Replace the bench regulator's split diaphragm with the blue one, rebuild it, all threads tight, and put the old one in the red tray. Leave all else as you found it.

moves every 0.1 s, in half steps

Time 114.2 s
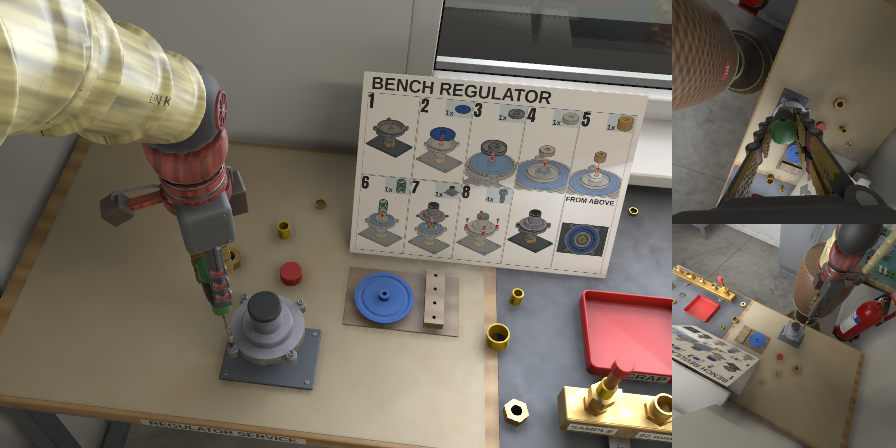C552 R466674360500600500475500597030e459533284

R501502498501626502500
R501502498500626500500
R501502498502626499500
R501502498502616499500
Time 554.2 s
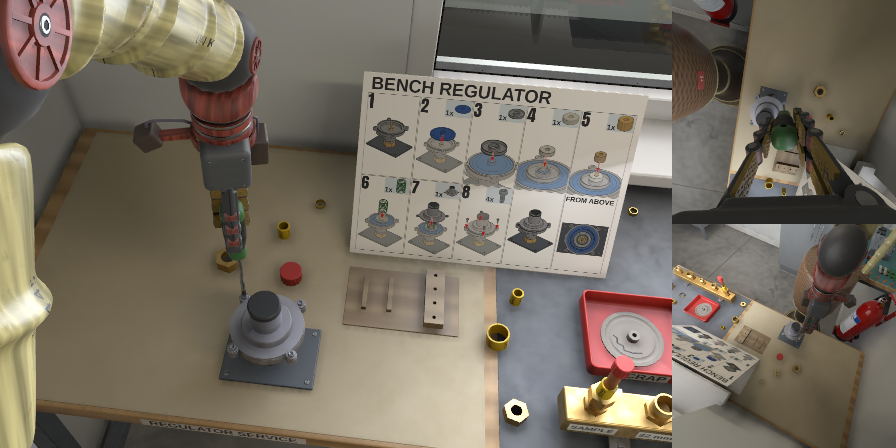C552 R468674380495600499472499596030e462538300

R501498498502374499500
R501498498499374498500
R501498498499376498500
R499496498500376500500
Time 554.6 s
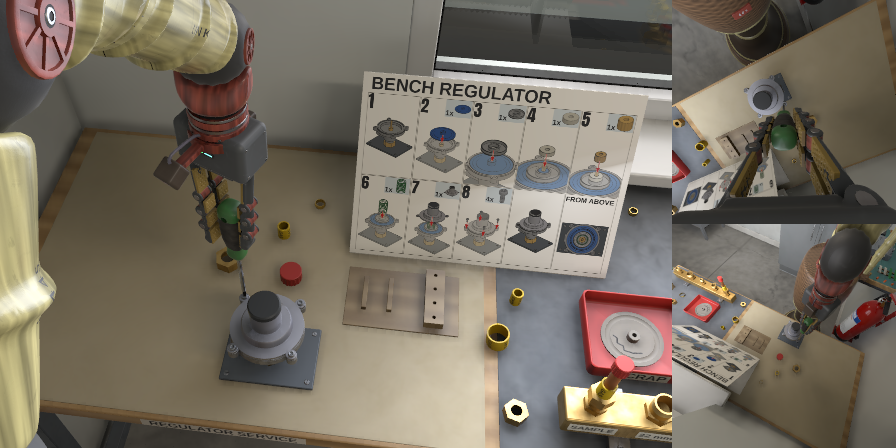C552 R468674381498600495408500539030e461539303

R499496498500374500500
R501496498502374499500
R501496498502374499500
R501498498500374500500
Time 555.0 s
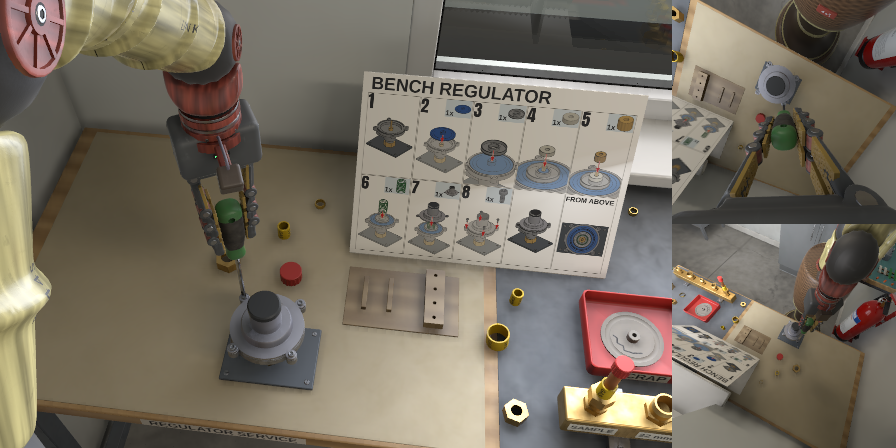C552 R468674380502600495412500452030e460539302

R501500498500374500500
R501502498502376499500
R501502498502374499500
R501502498500374500500
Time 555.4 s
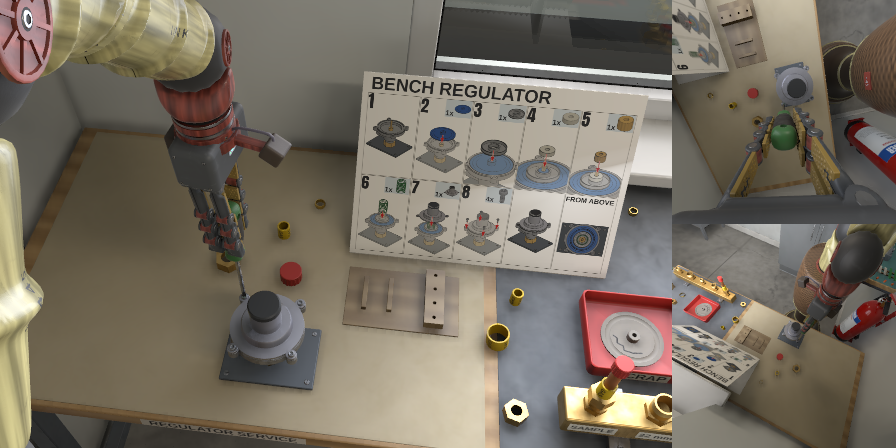C552 R468675380505600499482500402030e460538301

R501502498500374500500
R501502498500390500500
R501502496500434500500
R501500498500476500500
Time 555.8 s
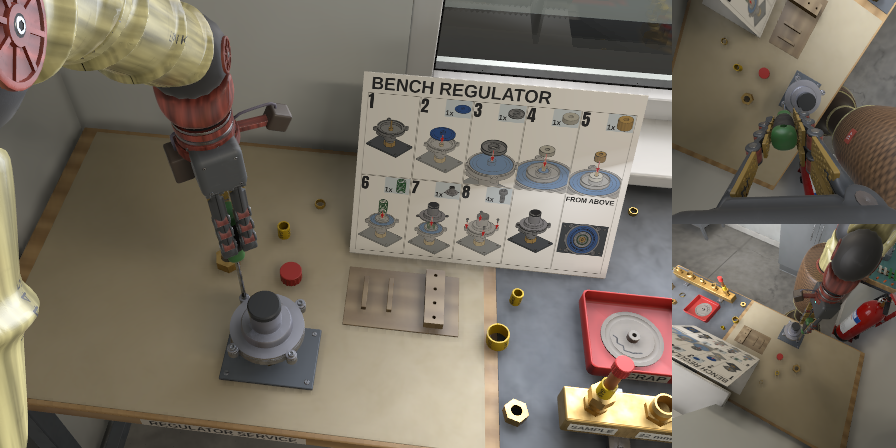C552 R468675380505600502543500410030e460538300

hold
hold
R501500498500550500500
R501500498500600500500
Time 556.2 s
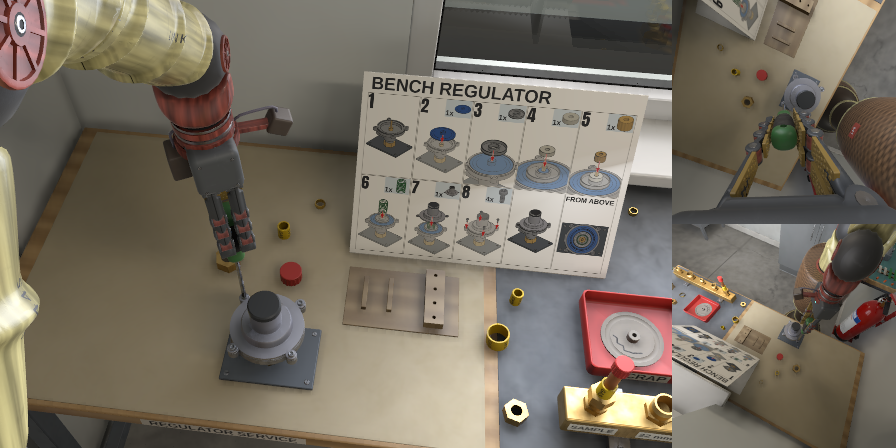C552 R468675381505600501524499403030e460538300

R501500498501626502500
R501500498501628502500
R501500498501630502500
R501500498501630502500
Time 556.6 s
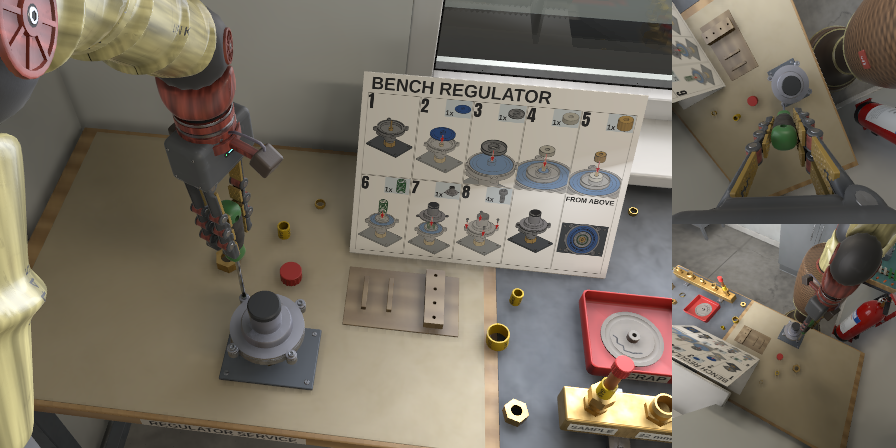C552 R468675381504600497439500421030e460539302

R503500497501628502500
R503500497501628502500
R501500498501628502500
R501500498500628500500
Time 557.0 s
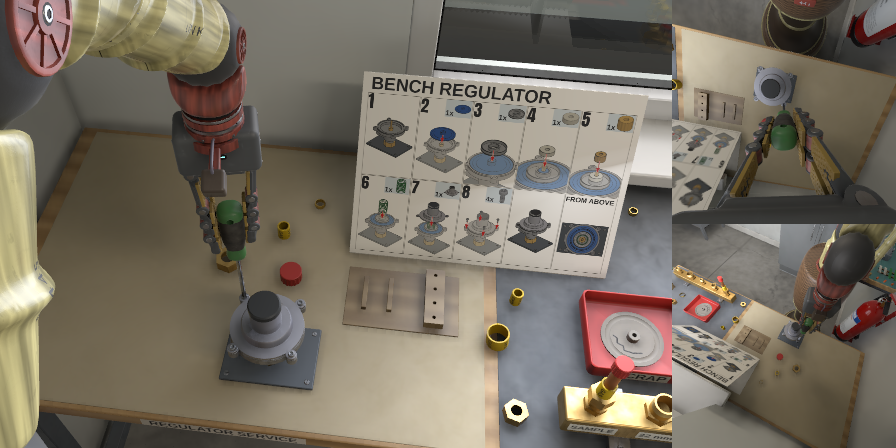C552 R468675381500600495400500497030e461539303

R501500498500630500500
R503500497501630502500
R503500497501628502500
R501500498500628500500
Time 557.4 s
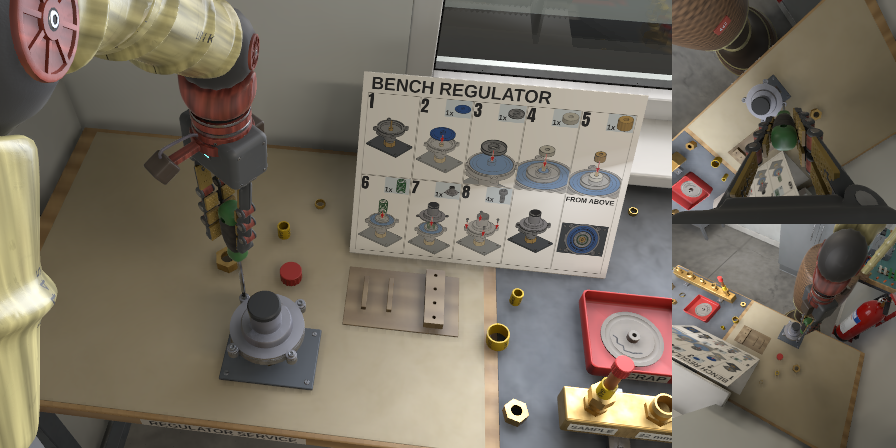C552 R469675381496600497435499576030e462539303

R501500498500628500500
R501500498500630500500
R501500498500630500500
R501500498500628500500
